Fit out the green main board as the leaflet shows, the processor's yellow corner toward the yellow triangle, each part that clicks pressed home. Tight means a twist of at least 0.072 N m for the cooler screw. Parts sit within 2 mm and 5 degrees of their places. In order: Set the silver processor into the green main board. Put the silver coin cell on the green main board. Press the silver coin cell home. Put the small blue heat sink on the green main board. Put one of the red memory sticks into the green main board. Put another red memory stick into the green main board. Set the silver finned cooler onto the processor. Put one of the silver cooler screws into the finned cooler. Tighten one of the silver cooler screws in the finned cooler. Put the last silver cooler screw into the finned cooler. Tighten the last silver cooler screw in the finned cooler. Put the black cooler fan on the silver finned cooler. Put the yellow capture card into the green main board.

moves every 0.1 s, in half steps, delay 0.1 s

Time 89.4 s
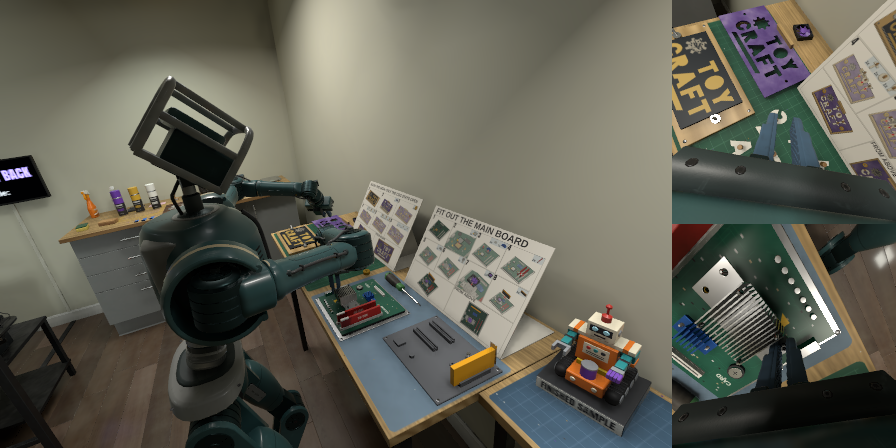C521 R484656483500600501401500512008e502583413 L478620581521575563595500468018e392568547

R500500500500602500500
R500500500502602501500
R500500500502604501500
R500500500499604502500
R500500500499602502500
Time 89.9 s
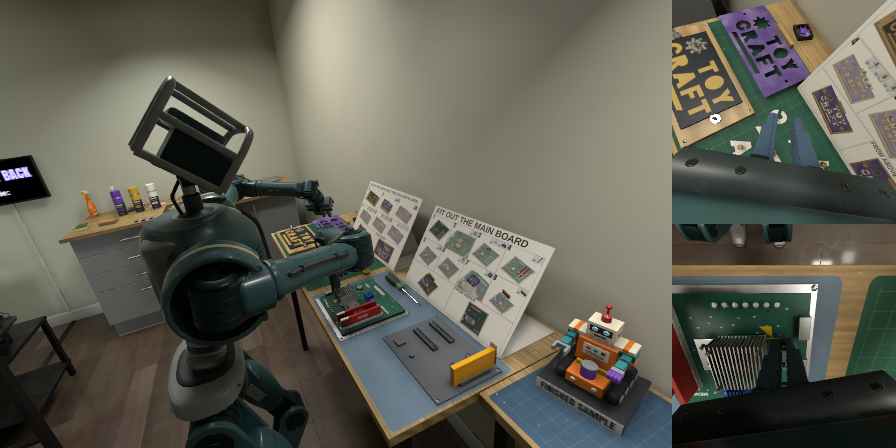C521 R483656483500600501453499588008e502584413 L478620581521575563595500468018e392568547

R500500500500602500500
R500498500500604500500
R500498500500604500500
R500498500500604500500
R500498500500604500500
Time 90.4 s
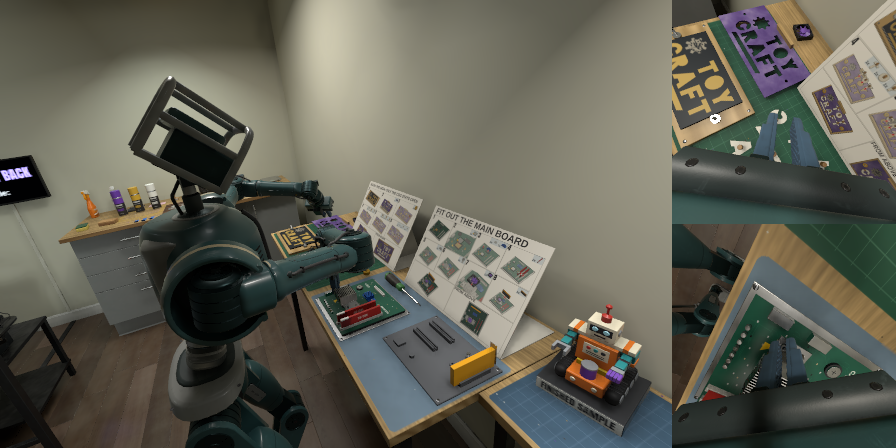C521 R483656483500600500547500588008e502584413 L478620581521575563595500468018e392568547

R500498500500602500500
R500498500500602500500
R500498500500604500500
R500498500500604500500
R500498500500602500500
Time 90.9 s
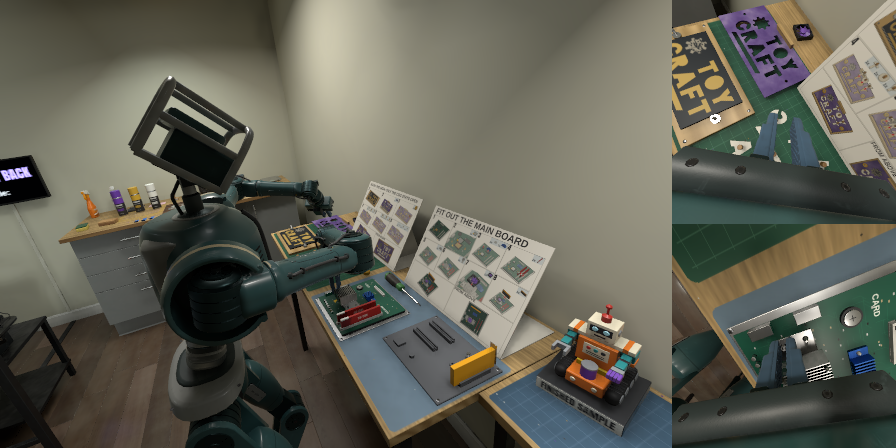C521 R484657483500600500599500510008e502585412 L478620581521575563595500468018e392568547

R500498500500602500500
R500498500500604500500
R500498500500604500500
R500498500500604500500
R500498500500604500500
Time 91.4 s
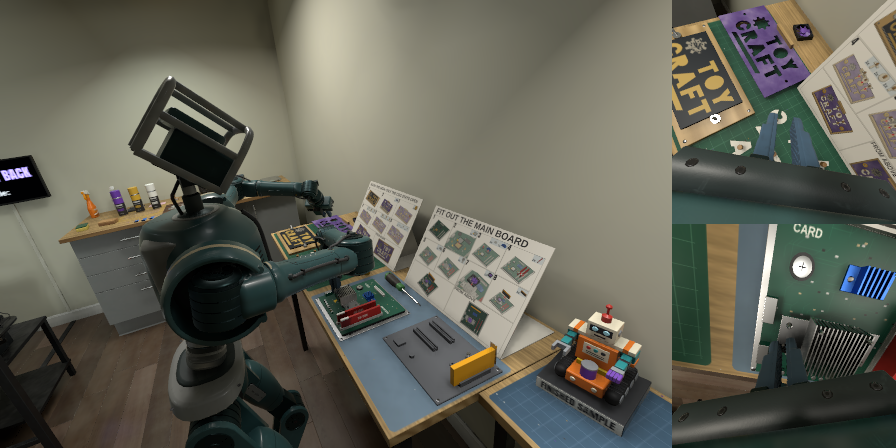C521 R484657483500600500564500424008e502586412 L478620581521575563595500468018e392568547

R500498500500602500500
R500498500500602500500
R500498500500604500500
R500498500500604500500
R500498500500602500500
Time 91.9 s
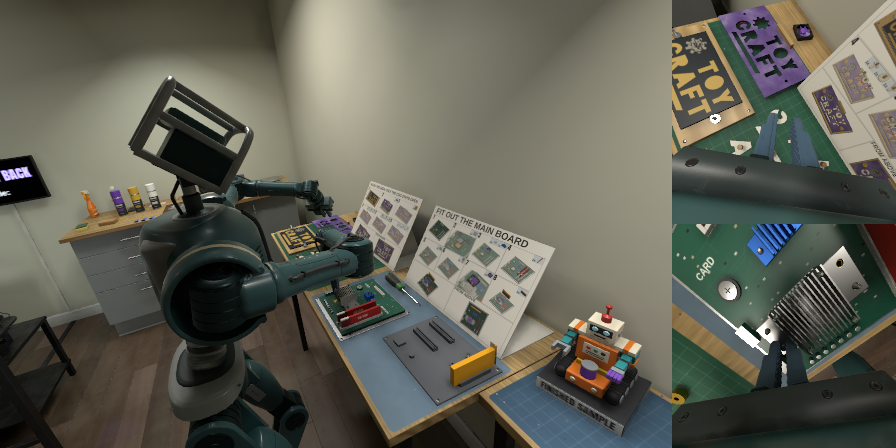C521 R484657483500600500473500404008e502588412 L478620581521575563595500468018e392568547

R499498502500602500500
R499496502502580501500
R499496502502540501500
hold
hold
